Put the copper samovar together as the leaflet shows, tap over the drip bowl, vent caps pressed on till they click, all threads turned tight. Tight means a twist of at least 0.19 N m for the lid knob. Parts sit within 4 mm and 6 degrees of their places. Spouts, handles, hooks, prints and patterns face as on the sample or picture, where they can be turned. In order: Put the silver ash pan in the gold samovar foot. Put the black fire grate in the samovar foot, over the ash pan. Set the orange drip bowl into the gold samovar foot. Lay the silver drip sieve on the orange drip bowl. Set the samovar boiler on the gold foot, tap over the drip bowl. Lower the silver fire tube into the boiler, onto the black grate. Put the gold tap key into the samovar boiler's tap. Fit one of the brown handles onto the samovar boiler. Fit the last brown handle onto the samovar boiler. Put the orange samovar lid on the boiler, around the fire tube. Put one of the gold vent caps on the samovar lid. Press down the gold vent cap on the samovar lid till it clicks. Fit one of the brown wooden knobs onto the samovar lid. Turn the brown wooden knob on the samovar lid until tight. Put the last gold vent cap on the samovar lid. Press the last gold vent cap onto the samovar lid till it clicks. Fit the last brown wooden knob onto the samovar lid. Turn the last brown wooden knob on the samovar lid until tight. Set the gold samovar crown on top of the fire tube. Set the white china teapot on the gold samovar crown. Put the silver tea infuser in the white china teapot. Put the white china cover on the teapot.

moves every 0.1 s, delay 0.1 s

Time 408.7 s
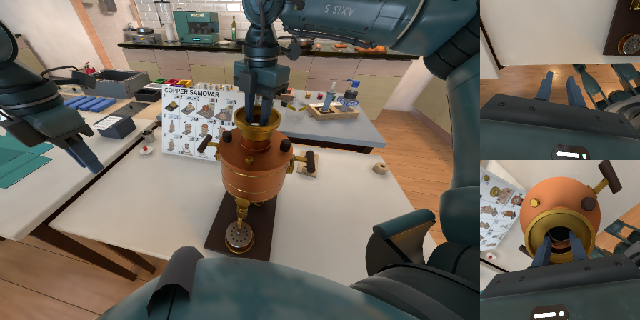C543 R511554335501600500570499429035e582509313 L426562305500600500589500454027e378522249 E483543

R500509499
R500511499
R500512500
R500508500
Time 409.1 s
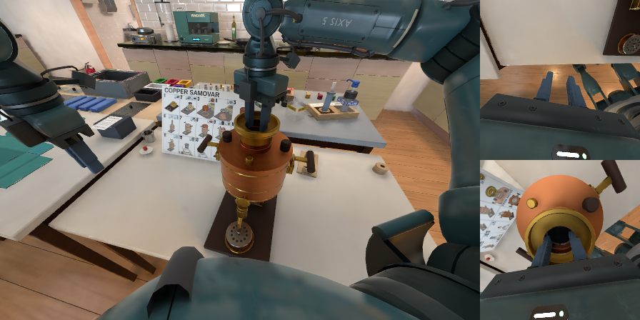C543 R511558335501600500570499429035e583511313 L426562305500600500589500454027e378522249 E483543

R500505500
R500503500
hold
hold
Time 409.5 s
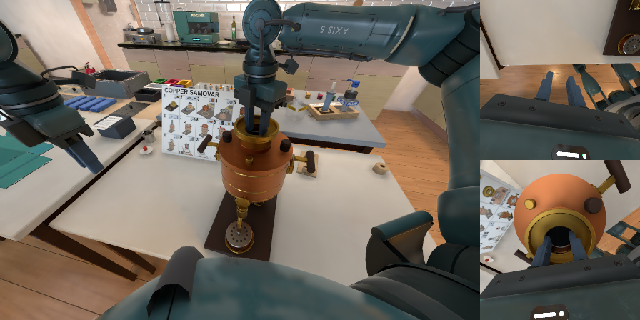C543 R511560335501600500570500429035e583512314 L426562305500600500589500454027e378522249 E483543

R500500500500500500490
R500500500500500500490
R500500500500500500490
R500500500500500500495
hold
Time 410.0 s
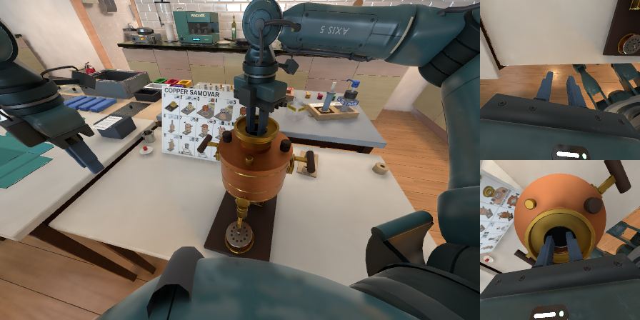C543 R511560335501600500570500429020e583512314 L426562305500600500589500454027e378522249 E483543

hold
R500497500
R500490500
R500482500
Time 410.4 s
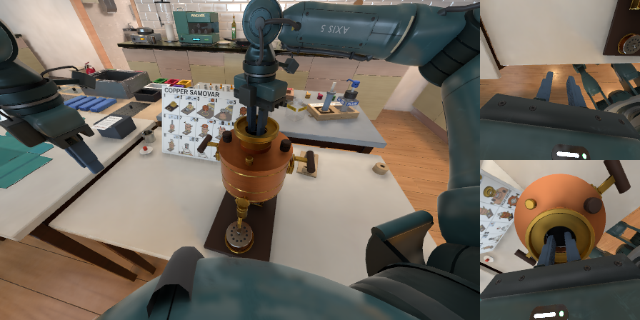C543 R511559335501600500570500429020e583512314 L426562305500600500589500454027e378522249 E483543

R500476500
R509473502
R526475505
R542481509
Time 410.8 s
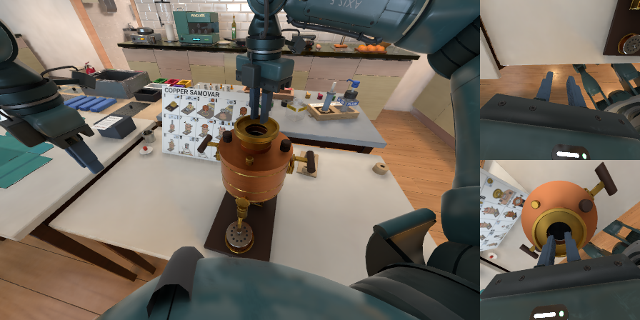C543 R514549336501600501571500429020e583509312 L426562305500600500589500454027e378522249 E483543

R550491510
R551501510e535511483
R551510510
R546518509
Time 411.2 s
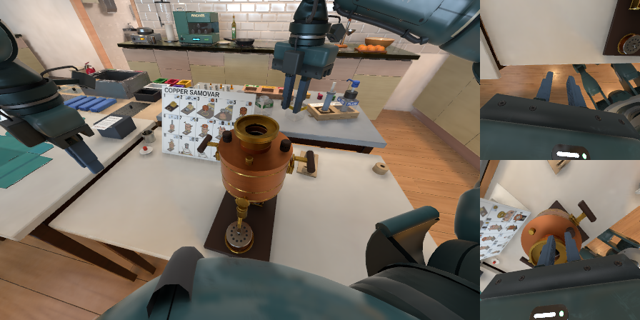C543 R535546340501600501570500429020e596512306 L426562305500600500589500454027e378522249 E483543

R538527507
R525530505
R513526503
R505517501
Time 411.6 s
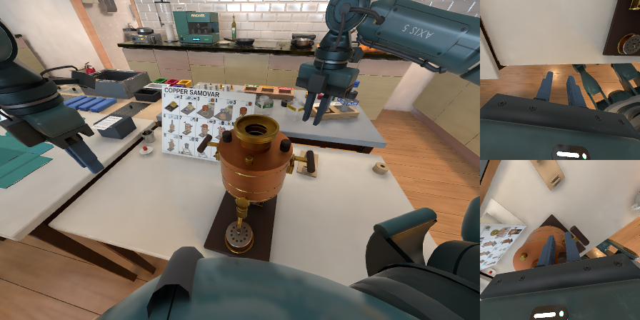C543 R549558343501600501570500429020e608521300 L426562305500600500589500454027e378522249 E483543

hold
hold
hold
B498502496
B491509484
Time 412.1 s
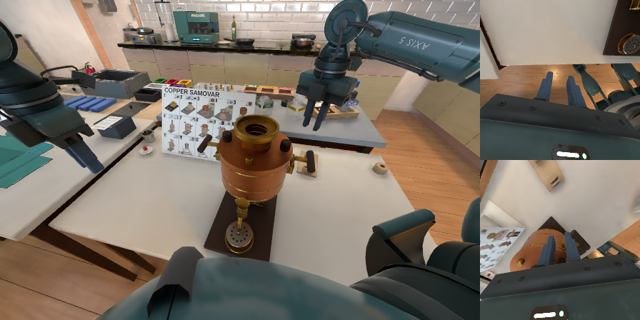C543 R549560343501600501570500429020e609522299 L426562305500600500589500454027e378522249 E483543

B482517468
B474525454
B470530445
B470531444
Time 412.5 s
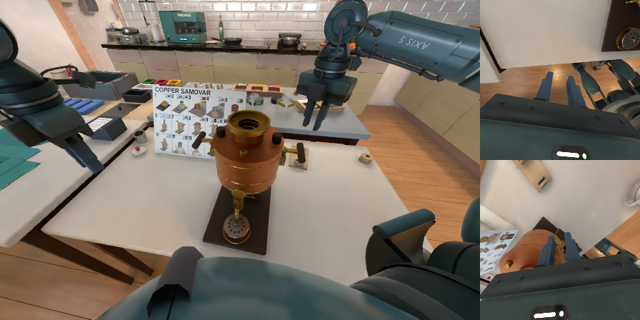C543 R549560343501600500570500429020e609522295 L426562305500600500589500454027e377522249 E483543

B472528449
B477523459
R500501501 B486514474
B495505490
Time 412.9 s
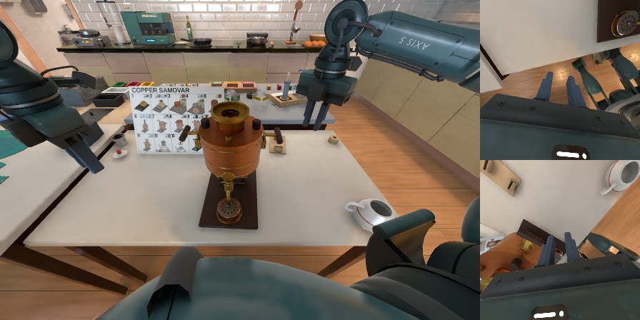C543 R549560343501600501570500429020e609522300 L426562305500600500589500454027e378522249 E483543

hold
hold
hold
hold
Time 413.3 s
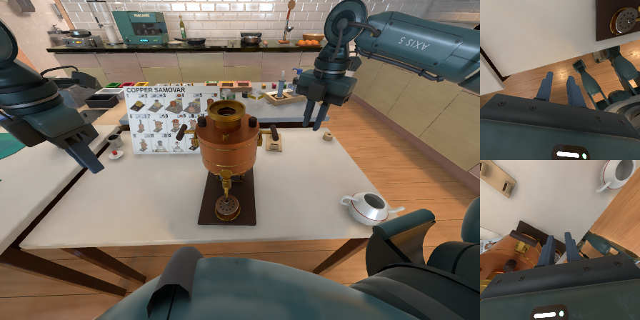C543 R549560343501600501570500429020e609522300 L426562305500600500589500454027e378522249 E483543

hold
R507498497500498500500
R516497493500496500500
R528504487500494500500
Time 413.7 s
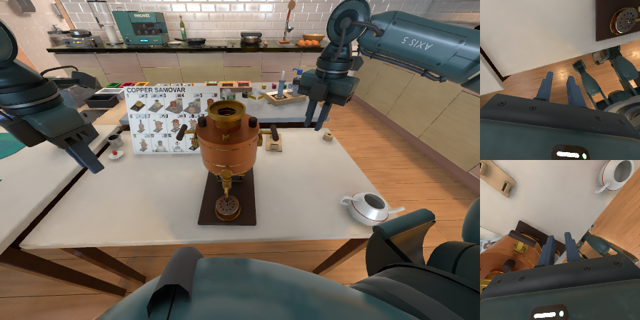C543 R551560342501600501572500430020e610522299 L426562305500600500589500454027e378522249 E483543

R537514483500492500492
R542523481500490500500
R544527480500489500500
R544530480500489500500
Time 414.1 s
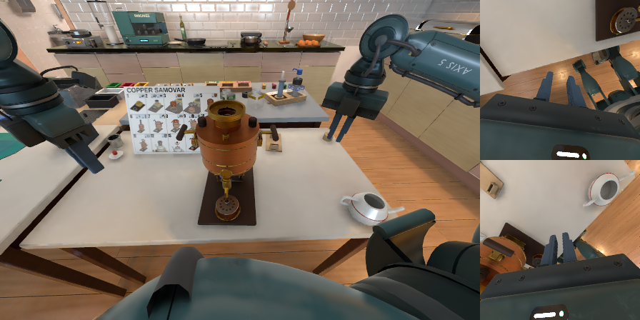C543 R567567335501600501580500440012e620530289 L426562305500600500589500454027e378522249 E483543

R543531480499489500500
R542532480499489500500
R541533481500489500500
R540534482500489500500e508525458
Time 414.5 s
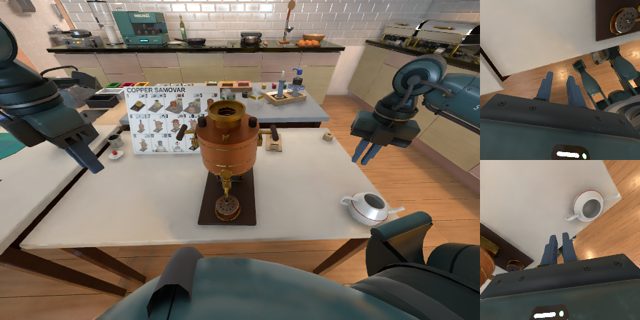C543 R586580327500600501588500453012e629543271 L426562305500600500589500454027e378522249 E483543

R539535482500489500500
R536536484500490500500
R532535485500491500500
R522529490500492499500
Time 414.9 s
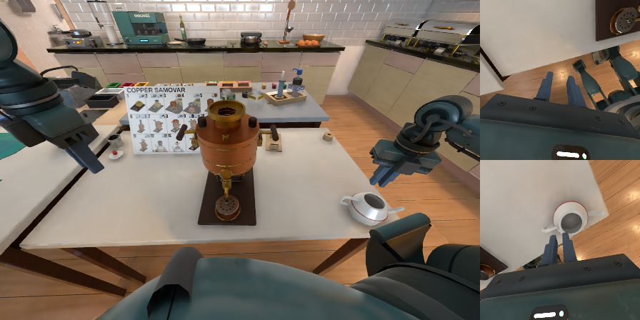C543 R602595320500600501594500467012e631552253 L426562305500600500589500454027e378522249 E483543

R512521494500495499500e499506488
R505511498500497500500
R502503500500499500500
R500500500
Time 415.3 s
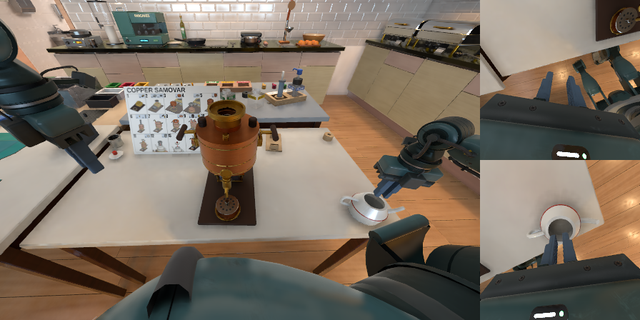C543 R607603318500600501597500474012e631554246 L426562305500600500589500454027e378522249 E483543

hold
R500501500
R501505500
R501510500
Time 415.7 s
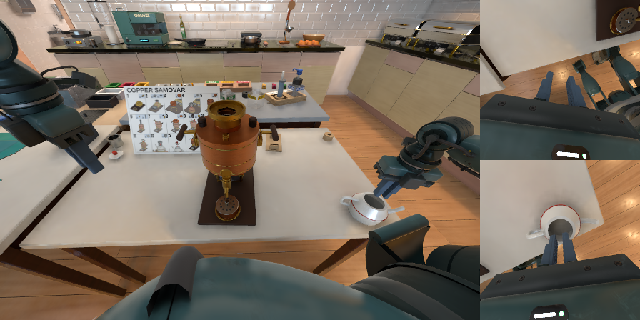C543 R607603318500600501597500474012e631554246 L426562305500600500589500454027e378522249 E483543

R501516500
R500521500
R500520500
R500516500
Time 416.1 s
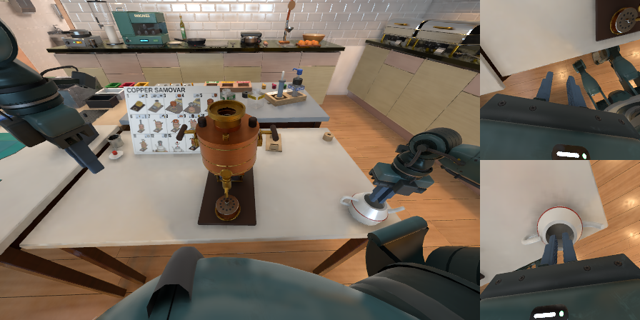C543 R607611318500600500596500474012e631554246 L426562305500600500589500454027e378522249 E483543

R500511500e500502499
R500508500500500500526e499505501
R500504500e500502499
hold
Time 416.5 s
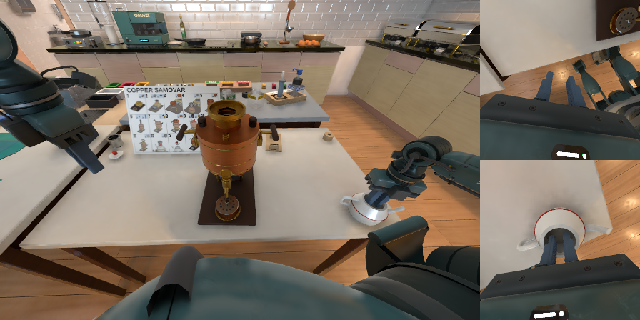C543 R607615318501600500596500474023e631554246 L426562305500600500589500454027e378522249 E483543

hold
hold
hold
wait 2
R500490500500497500500
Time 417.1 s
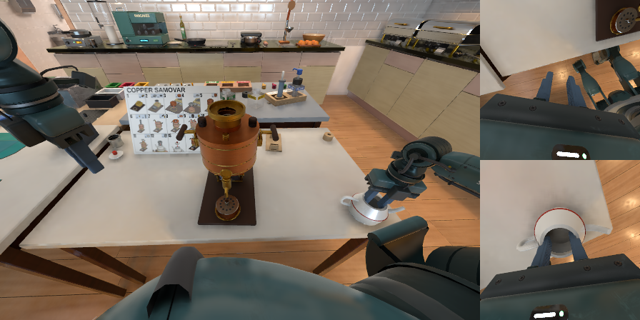C543 R607615318500600500597500474035e631554246 L426562305500600500589500454027e378522249 E483543

R499479500500494500500
R497471501500489500500
R495467501500483500500
R493466503500480500500e500500507
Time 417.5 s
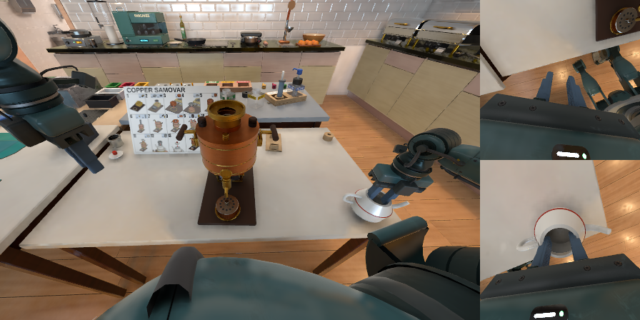C543 R607608318500600500598500482035e631553246 L426562305500600500589500454027e378522249 E483543

R491468504500481500500e500500510
R488468505500481500500e501497512
R486469505500480500500e501495514
R484470506500480500500
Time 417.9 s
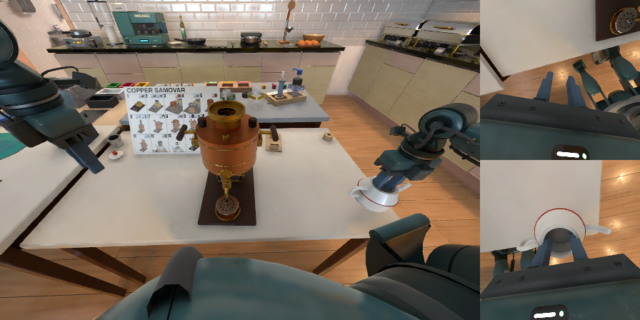C543 R602593319500600500599500515035e631552252 L426562305500600500589500454027e378522249 E483543

R483471506500480500500
R482472507500480500500
R481473507500481500500
R480474508500481500500
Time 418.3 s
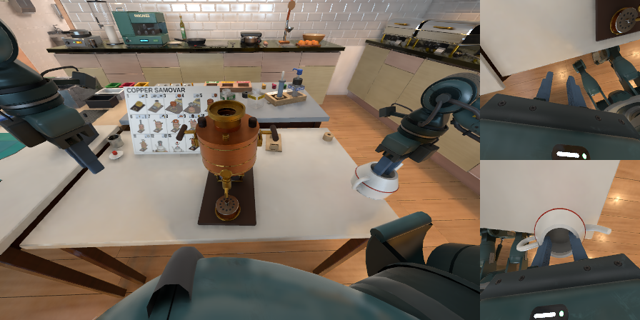C543 R596582321500600500591500540035e631549258 L426562305500600500589500454027e378522249 E483543

R479475508500481500500
R478475509500480500500
R477476509500480500500
R476477509500481500500
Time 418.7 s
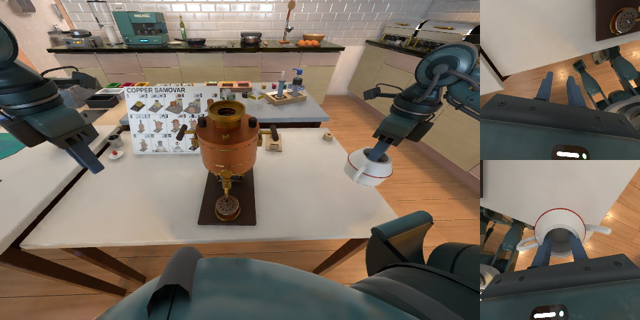C543 R585571325500600500573500568035e629542271 L426562305500600500589500454027e378522249 E483543

R476478509500481500500
R475478509501480500500
R475479509501480500500
R475479509500481500500
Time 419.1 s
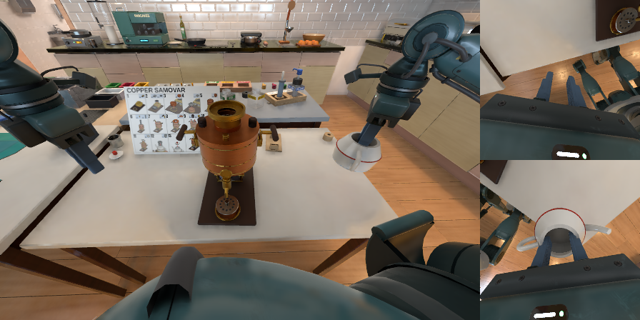C543 R575562329500600501551499586035e624535281 L426562305500600500589500454027e378522249 E483543

R475480510500481500500
R474481510500480500500e484479521
R473481510500480501500
R473481510500481500500
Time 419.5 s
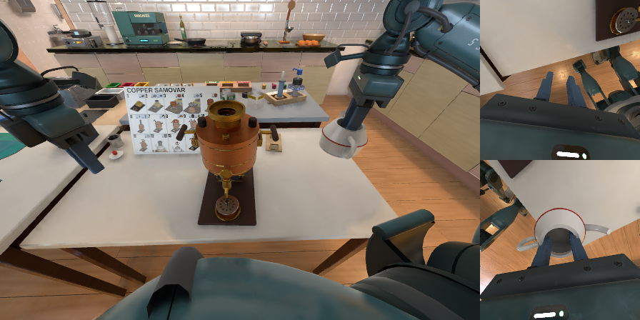C543 R564553333500600500523500597035e618527291 L426562305500600500589500454027e378522249 E483543

R473483510500481500500
R473484510500480500500
R473484510500480500500
R472484510500481500500e478480514
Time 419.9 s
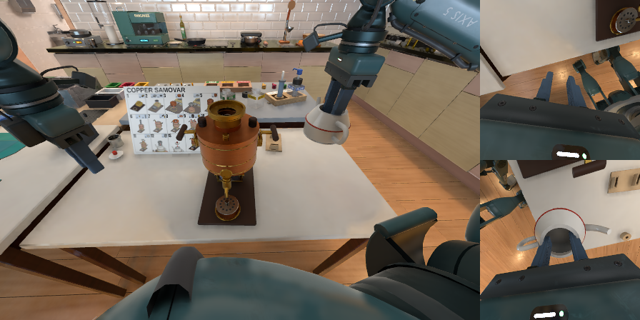C543 R554547337500600500498500600035e611522297 L426562305500600500589500454027e378522249 E483543

R472485510500481500500e477477512
R471484510501480501500e477476509
R471485511501480501500e475479510
R471486511500481500500e473484512
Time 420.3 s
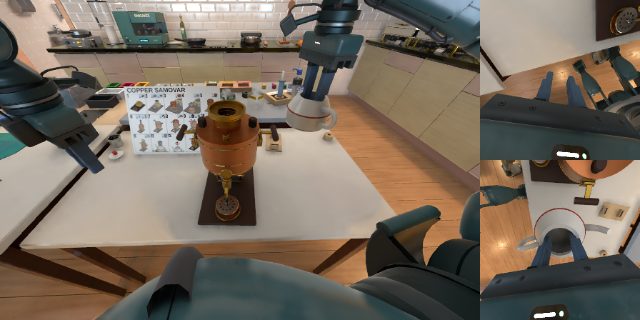C543 R542541341500600500469500595035e601513303 L426562305500600500589500454027e378522249 E483543

R471488511500481500500e472485511
R471488511500480500500e471483508
R471488511501480500500e471486508
R470489511501480500500e469490510
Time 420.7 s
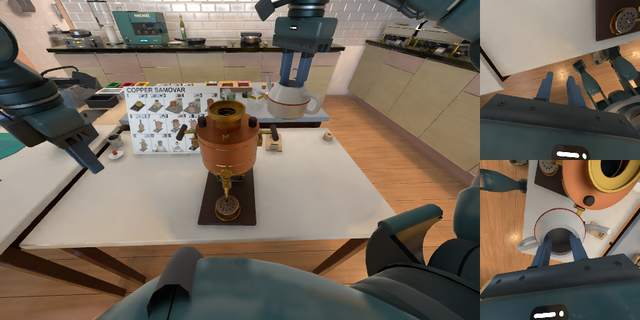C543 R529536346500600500443500582035e589506307 L426562305500600500589500454027e378522249 E483543

R469490511500481500500
R470492511500481500500
R470492511500480500500e467489504
R469494512500480500500e466489501
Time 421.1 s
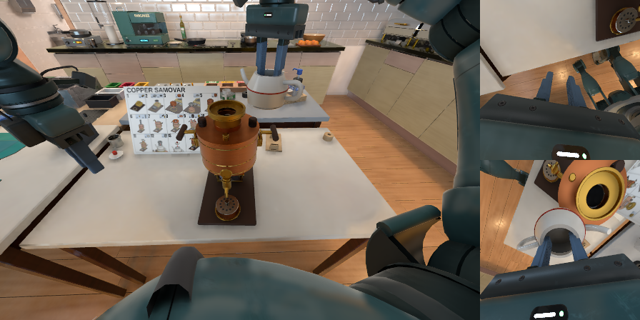C543 R516532350500600500422500562035e576503312 L426562305500600500589500454027e378522249 E483543

R469494512501480501500
R469498512501480500500
R469501511500481500500
R470506510500481500500
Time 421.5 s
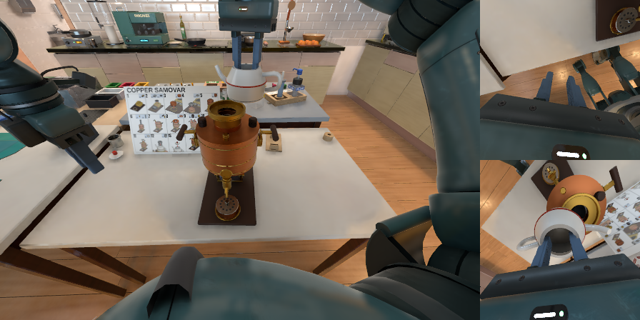C543 R501531356500600500406500533035e557501314 L426562305500600500589500454027e378522249 E483543

R473511510500480500500
R482516507501483500500
R490517504501486501500
R496511501500492501500
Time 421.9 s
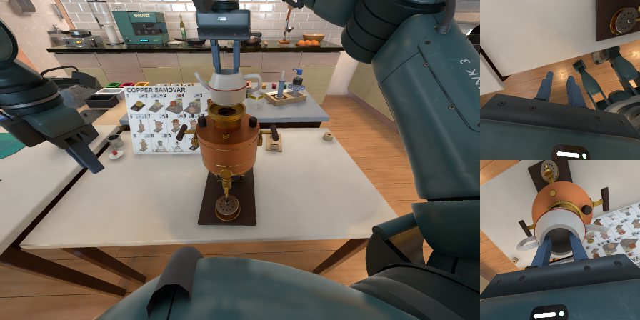C543 R492536359500600500400500509035e549504315 L426562305500600500589500454027e378522249 E483543

hold
hold
hold
R501498500
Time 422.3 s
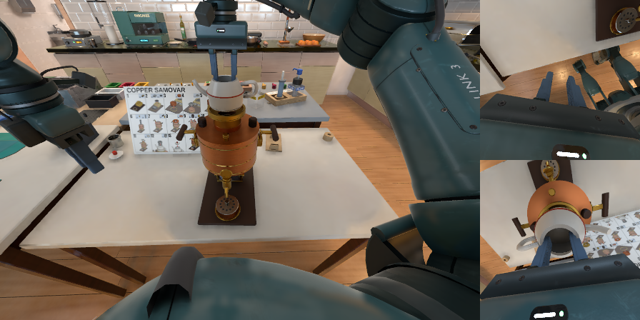C543 R490539360499600500400499502035e549505316 L426562305500600500589500454027e378522249 E483543

R501499500
R500500499
R500503499500500499500
R500505499
R500507500
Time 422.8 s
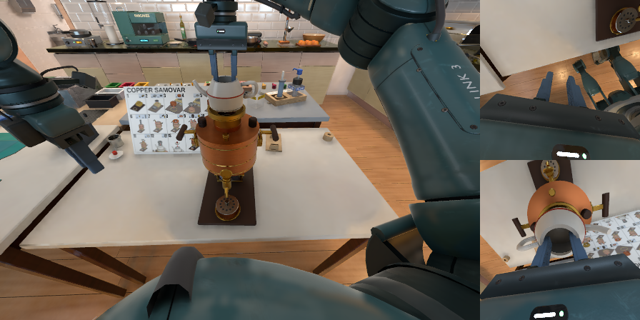C543 R491539360499600500400499502035e549506316 L426562305500600500589500454027e378522249 E483543

R500507500
R500507499
R500505499
R501503500
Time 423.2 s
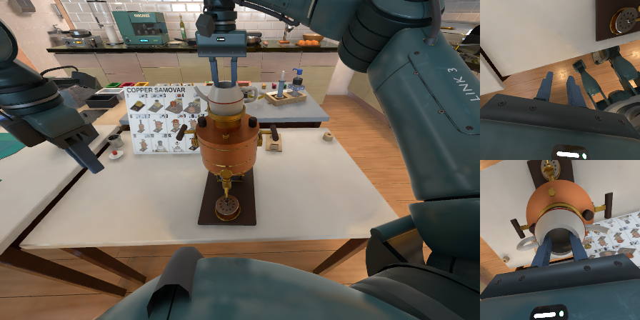C543 R491543360500600500400500502035e550507317 L426562305500600500589500454027e378522249 E483543

R501501500
hold
hold
R500500500500500500490
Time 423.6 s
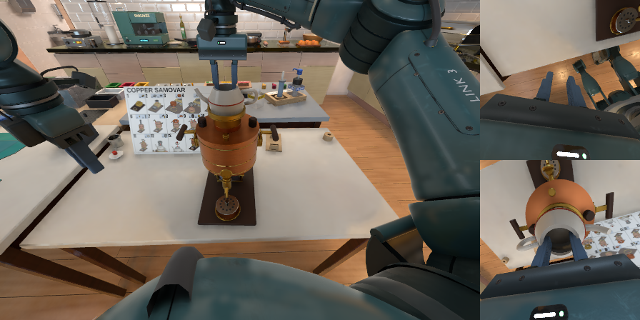C543 R491544360500600500400500502035e551507318 L426562305500600500589500454027e378522249 E483543

R500500500500500500490
R500500500500500500489
hold
hold
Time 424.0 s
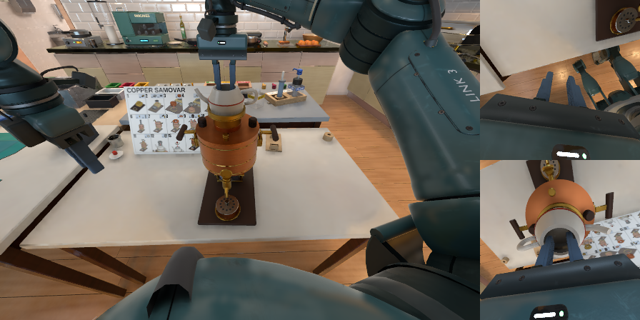C543 R491544360499600500400499503019e551507318 L426562305500600500589500454027e378522249 E483543

hold
R500498500
R500493500
R500486500
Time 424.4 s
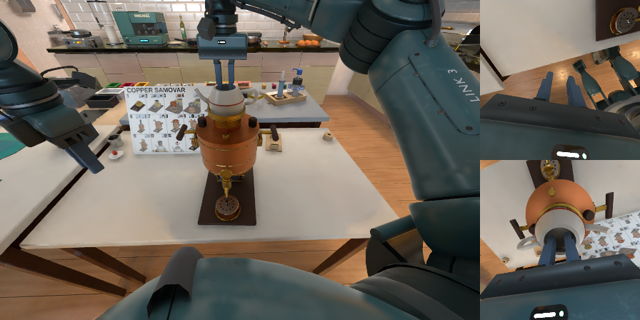C543 R491543360500600500400500503018e550507317 L426562305500600500589500454027e378522249 E483543

R500479500
R504474496500502500500
R515473486500507500500
R529477475500511500510
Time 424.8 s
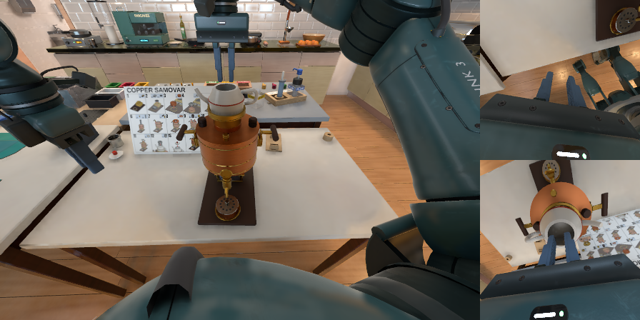C543 R492534358500600500400500505018e549504316 L426562305500600500589500454027e378522249 E483543

R537485468500513500500e550484488
R540495465500514500500e554483482
R540505465500515500500e554491482
R538514467499514500500e551502485
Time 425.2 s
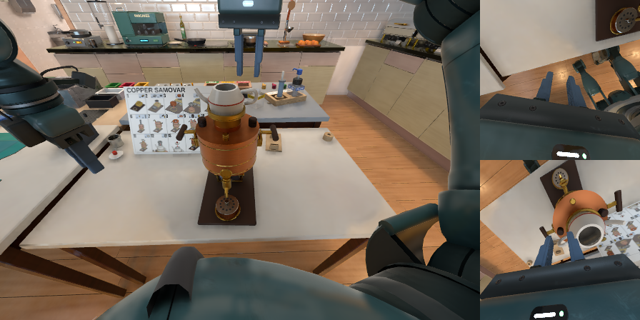C543 R508529345500600501403500524028e568497311 L426562305500600500589500454027e378522249 E483543

R532524472499513500500
R524530479499512500500
R513527488499509499500
R505520495499506500500
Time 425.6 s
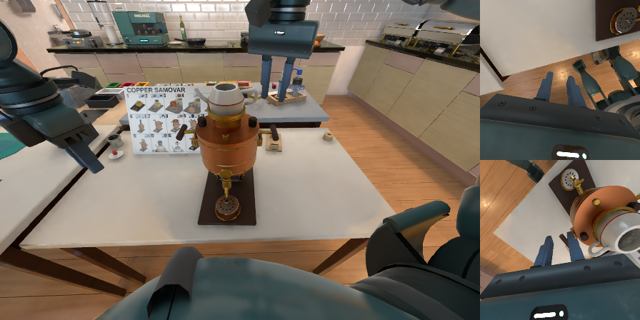C543 R520540334500600501410500543028e588501305 L426562305500600500589500454027e378522249 E483543

R501511499
hold
hold
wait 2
B501503495
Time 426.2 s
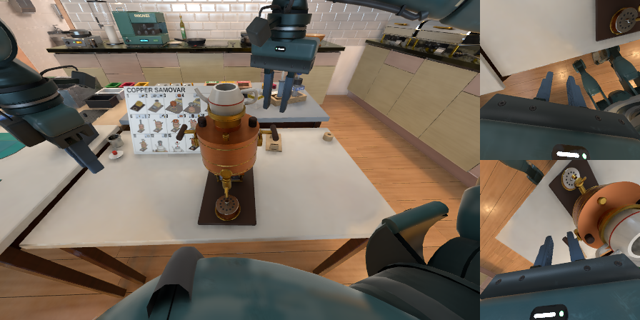C543 R521543334500600500411500545028e589503306 L426562305500600500589500454027e378522249 E483543

B503507487
B504512478
B505517471
B507521463
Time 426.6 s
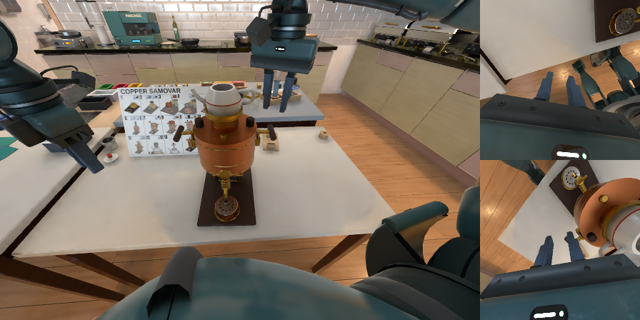C543 R520543334500600500411500545028e589503305 L426562305500600500589500454027e378522249 E483543

B508525456
B509528450
B511531445
B512533441
